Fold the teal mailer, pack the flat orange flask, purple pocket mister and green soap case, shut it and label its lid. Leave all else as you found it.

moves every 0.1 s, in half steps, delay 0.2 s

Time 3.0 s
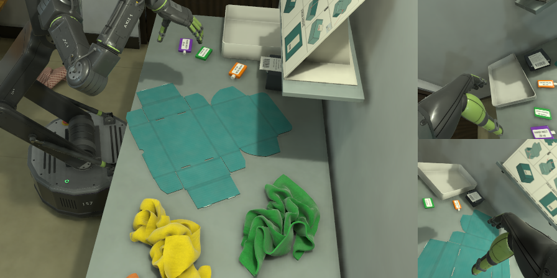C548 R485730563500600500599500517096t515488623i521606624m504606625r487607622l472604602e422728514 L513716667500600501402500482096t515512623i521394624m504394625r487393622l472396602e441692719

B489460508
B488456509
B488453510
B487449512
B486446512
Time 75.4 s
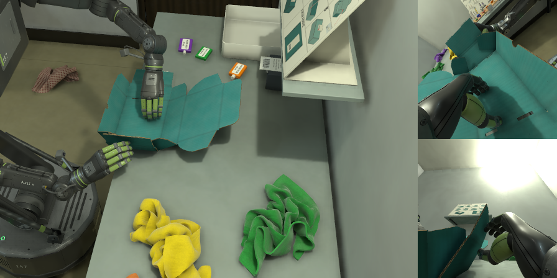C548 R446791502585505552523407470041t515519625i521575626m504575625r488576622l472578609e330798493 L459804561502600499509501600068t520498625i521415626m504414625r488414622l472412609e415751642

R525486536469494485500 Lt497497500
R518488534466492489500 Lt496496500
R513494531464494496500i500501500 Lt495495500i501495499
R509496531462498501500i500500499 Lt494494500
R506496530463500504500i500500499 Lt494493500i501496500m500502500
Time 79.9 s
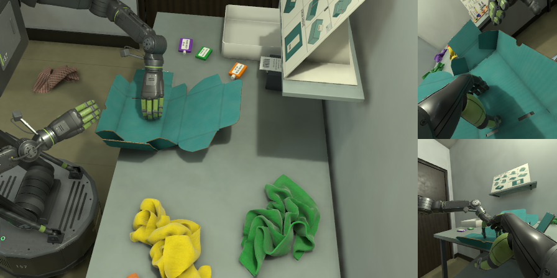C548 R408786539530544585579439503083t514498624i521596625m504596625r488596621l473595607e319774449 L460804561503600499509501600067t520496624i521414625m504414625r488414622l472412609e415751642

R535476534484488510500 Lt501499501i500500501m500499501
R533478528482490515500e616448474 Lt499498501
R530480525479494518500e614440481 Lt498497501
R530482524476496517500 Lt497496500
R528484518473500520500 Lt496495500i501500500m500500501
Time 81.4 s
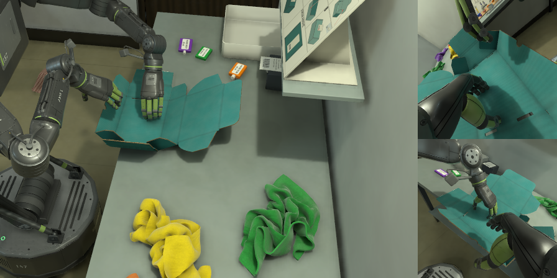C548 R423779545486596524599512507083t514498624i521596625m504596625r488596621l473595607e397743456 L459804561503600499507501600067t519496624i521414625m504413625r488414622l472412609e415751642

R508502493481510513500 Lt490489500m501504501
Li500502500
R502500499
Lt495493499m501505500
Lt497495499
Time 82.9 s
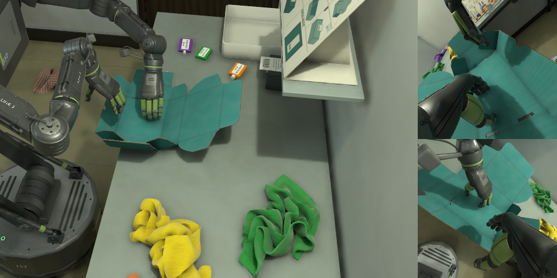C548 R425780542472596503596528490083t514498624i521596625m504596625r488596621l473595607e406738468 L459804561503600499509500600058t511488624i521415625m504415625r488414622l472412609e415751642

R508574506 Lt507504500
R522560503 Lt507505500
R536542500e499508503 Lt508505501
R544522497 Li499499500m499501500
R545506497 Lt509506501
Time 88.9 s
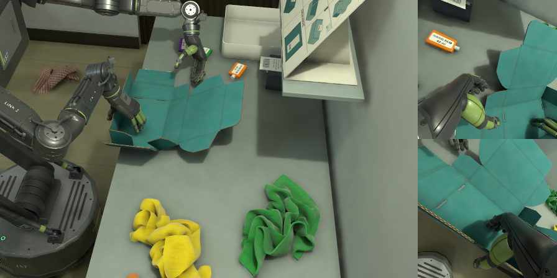C548 R440802542476597503597524490081t516497624i521592626m504596625r488596621l473596607e404747470 L491790594451548427423437510073t515497624i521409625m504409625r487409622l473411609e420745633

L484510461
Rt499500500i501505499 L474510452500502500500
L470500458
L467486473500502500500
Ri500503499 L462474490
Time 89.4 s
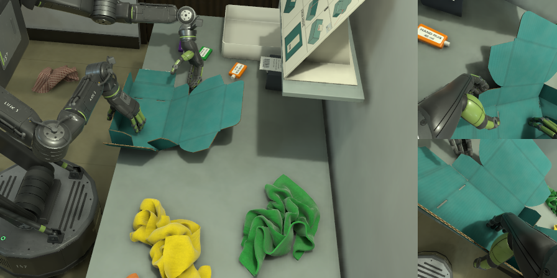C548 R440801542476597503597524490083t515498624i521595626m504596625r488596621l473596607e404747470 L487791586450548428423437510073t515497624i521409625m504409625r487409622l473411609e417753633

L456472496
L451476494
Ri500498500 L454478482
L461474469i500502501m500501500
Ri500498501m501516500 L473474459m500502500
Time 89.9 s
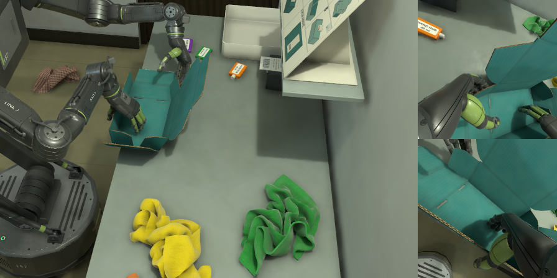C548 R440801542476597503597524490085t515498624i521599625m504596625r488596621l473596607e404747470 L476785583451549428423437510074t515497624i521408625m504408625r487409622l473411609e409762641

L480480450i500504501
L484488442i501506500m500502500
L487496434i502508501
L492506431i503511501m500503500
Rm504511501 L496516429i503515502
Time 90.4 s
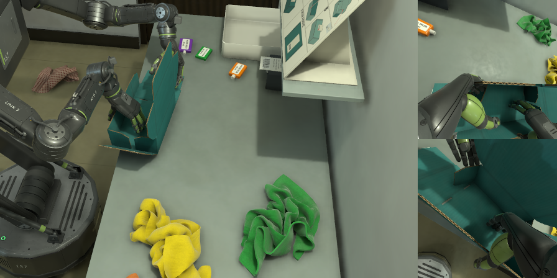C548 R441801541477597502597523489085t515498624i521596626m501599625r488596621l473596607e404747470 L471781574452549427423437508078t515497624i518401624m504408625r487409622l473411609e407765641

Rt501501500 L496518442i503516502
Rm505509501 L491514463i503516502
Rm506508502 L488502489i503517501
Rm506506502 L483490517i502517501m500499500
Rt500501501m506505502 L485484537i502515501
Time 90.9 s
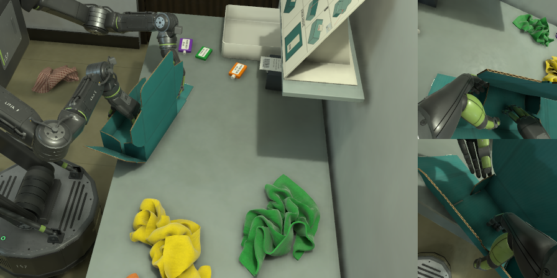C548 R441801541477597502597523488086t515497624i521596626m502601625r488596621l473596607e404747470 L472783564452550427422438508074t515497624i521405625m504411625r487409622l473411609e409765634

Rm505503502 L496488550i500503500
Rm504501502 L489480559i500497500m500499500
Rm503499502 L468458573500502500500i499491500
Rt500502500m502498501 L455452571503510490500i499490500
Rm501498501 L456466556508522476500
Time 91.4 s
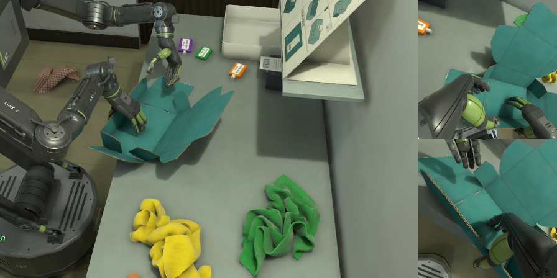C548 R441801541478597502597523489087t515497625i521596626m506602625r488596621l473596607e404747470 L467778576450548428423437511068t515497624i522418626m504410625r487409622l473410609e407765641

Rm501496502 L468484535511530464500
Rm501495502 L479498518509534461500
Rm501494502 L484504508509534461500
Rm501493502 L484506508512532462500
Rm501492503 L482508509511532460500
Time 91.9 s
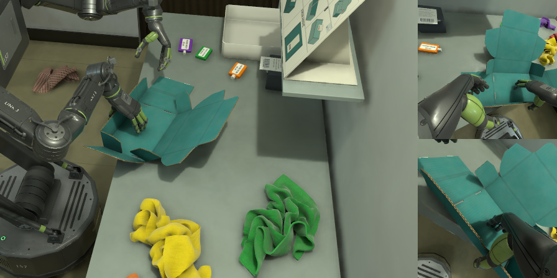C548 R441801541477597502597523489086t515498624i521596626m505602625r488596621l473596607e404747470 L459773588452567444413459526072t515497624i521410626m504409625r487409622l473410609e400764654

Rm501492503 L482508509511534460500
Rm500491503 L481508507511534460500
Rm500490503 L481508507511532460500
Rm500489503 L479508507511532460500
Rm501488502 L480508509511534460500
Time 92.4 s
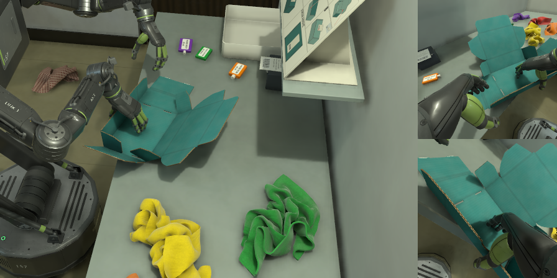C548 R441801541477597503597523489086t515498624i521596626m504601625r488596621l473596607e404747470 L455777591468588466415488551072t515497624i521410626m504409625r487409622l473410609e395765659

Rm501488502 L480510509511534460500
Rt499501500m501487502 L480510509511532460500e467510520
Rm500486502 L468514518507530459500e445518526
L451524528502526459500e412512544
Rm500486502 L438528535498518465500e392498555
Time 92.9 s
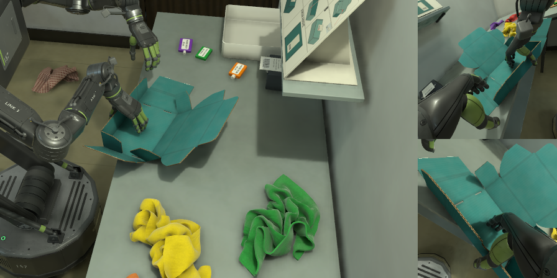C548 R442801541478597503597523489085t515498624i521596626m504600625r488596621l473596607e404747470 L450780595497598482434512575072t515497624i521410626m504409625r487409622l473410609e386766666

L436526535492506477500
Rt501501500 L437526533486498486500
Ri501496500m500505499 L440530528485492488500
Ri501494501m500509499 L440542515485482488500e371520490
Ri501493501m500509498 L440550504485476488500e357552451
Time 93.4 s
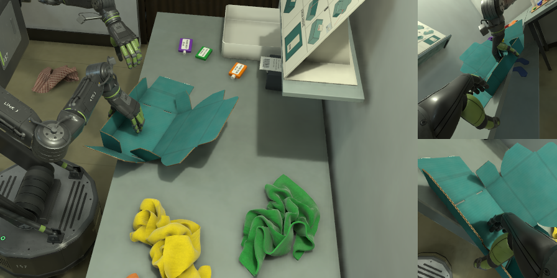C548 R440802542477597503597523490080t515498624i520600625m504586627r488596621l473596607e404747469 L435787604521595475446532578072t515497624i521410626m504409625r487409622l473410609e358765679

Rm500509499 L439558496483468487500e351546432
Ri501492502m500508500 L439568483482460485500
Ri501491502m500507500 L451556481487466488500
Ri501490502 L477526489495484493500
Ri501489502m499507500
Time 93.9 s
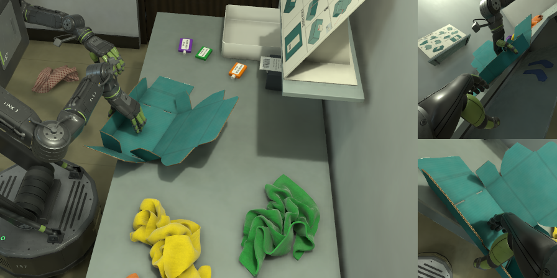C548 R440802542477597504597524490084t515498624i521600624m504594625r488596621l473596607e404747469 L419802603541586470433551553072t515497624i521410626m504409625r487409622l473410609e319774665

Ri501488502
Ri501488502 L504500499501500502500
Rt499500501
Rm500506501
R490514497t500501500i500485500m500489501r500488500l500489502
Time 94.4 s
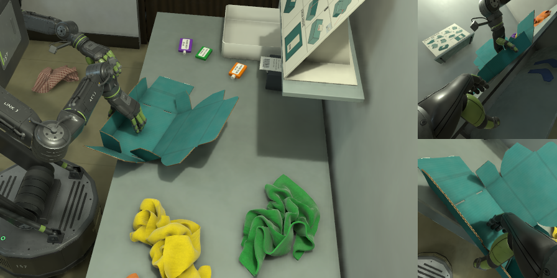C548 R440802542477597504597523490083t515498624i521596625m504595625r488596621l473596607e404747469 L418804603544585471431553550072t515497624i521410626m504409625r487409622l473410609e312775659

R489500498499500509500t500499500i500487500m500487501
R485490499499504503500i499490500m500487501r500488500l500489501
R484478502496512489500m500488500r500489500l500494500
R482472502495518479500i500495500m500495500r500495500l500494500
R480476503495520474500i500496500m500495500r500495500
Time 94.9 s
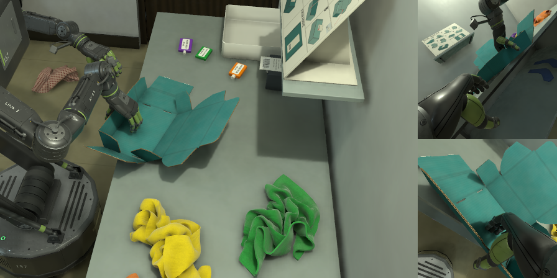C548 R438800542477597503596523487071t515496625i521580626m504583626r488583621l473583609e404747469 L418804603544585471431553550072t515497624i521410626m504409625r487409622l473410609e312775659

R480478503494520472500t500507501i500496499m500499499
R480480505493520473500t501521501i500490498m500495498e513504530
R486484503495516479500t500508500i500499500m500498500e512498523
R494492500t500505499
Rt500504499
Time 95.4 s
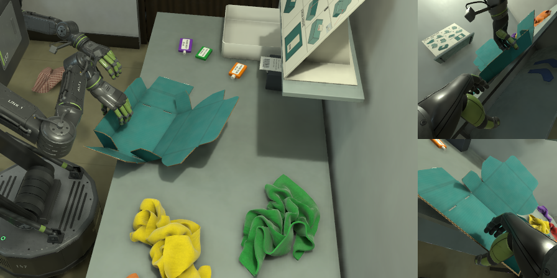C548 R434794543502600499595498468049t515508626i521571624m504575624r488576622l473578609e406748474 L418804603544585471431553550072t515497624i521410626m504409625r487409622l473410609e312775659

R499500498500500500500t500508499i500502500
Rt500505500i500498500m500498500 L499500498
Rt501517498i500491499m500495499
Rt500505500i500499500m500499500
Rt499500500i500504500m500502500
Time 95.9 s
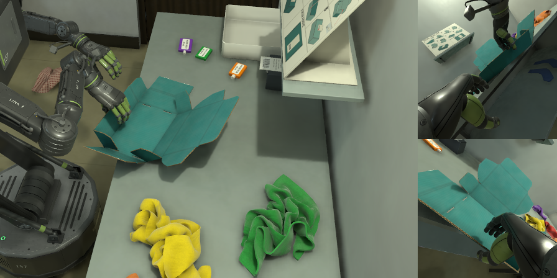C548 R434794543505600498594495467043t515515625i521573625m504574625r488576622l473578609e407748476 L418804603544585471431553550072t515497624i521410626m504409625r487409622l473410609e312775659

R497498497
R496496495t500497500
R497498497t500499500
hold
hold
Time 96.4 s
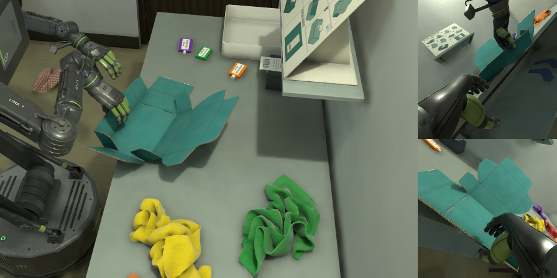C548 R434794542505600498594495467042t515518624i521575625m504575625r488576622l473578609e407748475 L418804603544585471431553550072t515497624i521410626m504409625r487409622l473410609e312775659

Rt500502500i500499500m500499500r500499500l500498500
R499498498t500505500i500495500m500495500r500495500l500494500
Rt500505500
Rt500505500i500495500m500495500r500495500l500495500
Rt500504500i500495500m500495500r500495500l500495500
Rt500504500i500495500m500495500r500495500l500495500
Rt500504500i500495500m500495500r500495500l500495500
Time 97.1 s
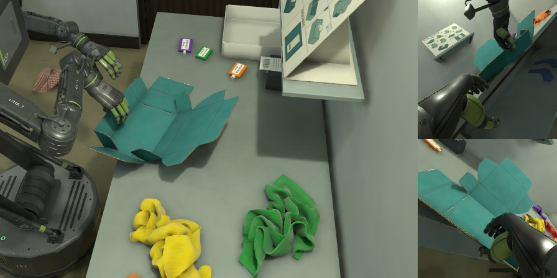C548 R434794542505600498594495467032t515523624i521570625m504570625r488571622l473572609e407748475 L418804603544585471431553550072t515497624i521410626m504409625r487409622l473410609e312775659

Rt500505500i500495500m500495500r500495500l500495500
Rt500505500i500495500m500495500r500495500l500495500
Rt500505500i500495500m500495500r500495500l500495500
Rt500505500i500495500m500495500r500495500l500496500
Rt500505500i500495500m500495500r500495500l500495500
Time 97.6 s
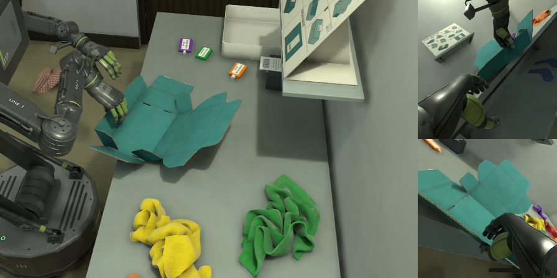C548 R434794542505600498594495467017t515530625i521562625m504562625r488563622l472564609e407748475 L418804603544585471431553550072t515497624i521410626m504409625r487409622l473410609e312775659

Rt500505500i500495500m500495500r500495500l500495500
Rt500506500i500494500m500495500r500495500l500495500
Rt500506500i500495500m500495500r500495500l500495500
Rt500502499i500498499m499500500r500494500l500495500
Rt501510496i500495498m500499499r500495500
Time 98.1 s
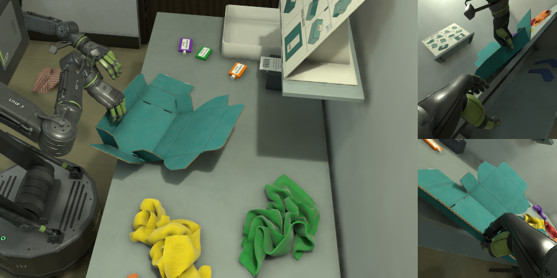C548 R434794542505600498594495467003t515537625i521554626m504554625r488555622l472556609e407748475 L418804603544585471431553550072t515497624i521410626m504409625r487409622l473410609e312775659

Rt502519492i499491495m500497497
Rt502523490i499488494m501495497r500496498l501499500
Ri499488495
Rr501495498
Rt502521491r501496498
hold
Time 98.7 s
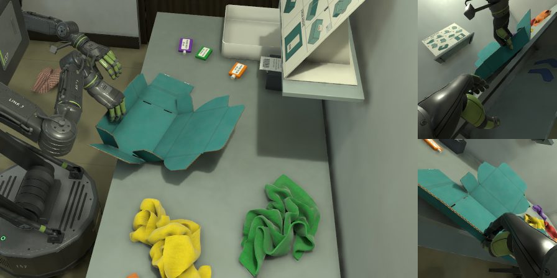C548 R434794542505600498594495467000t516539624i521553625m504552624r487550622l473551609e407748475 L418804603544585471431553550072t515497624i521410626m504409625r487409622l473410609e312775659

hold
R498500501500496500500
R496500501500488500500
R496498501500484500500
R497498503500484500500
R497498503500484500500i498486494m500497499
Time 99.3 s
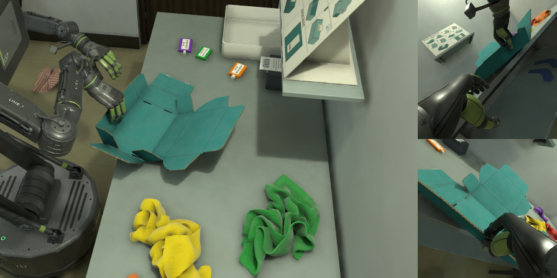C548 R433794543505600498596495471000t516539624i522553626m505552624r487549621l473550609e406747474 L418804603544585471431553550072t515497624i521410626m504409625r487409622l473410609e312775659

R495498504500484500500
R495498504502484499500
R497500503503484501500
R497500503501482502500
R497498503500482500500
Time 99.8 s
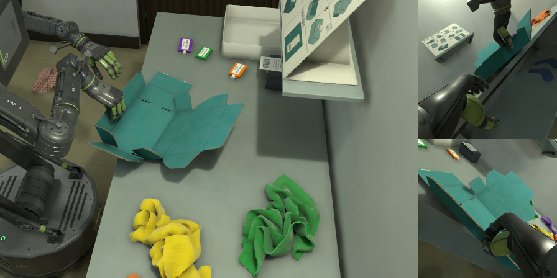C548 R432794544506600499599494486000t516539624i521554626m504551624r488546620l473550609e405746471 L418804603544585471431553550072t515497624i521410626m504409625r487409622l473410609e312775659

R497498503500488500500
hold
hold
R499500498500498500500t500520491
R499500498500492500500
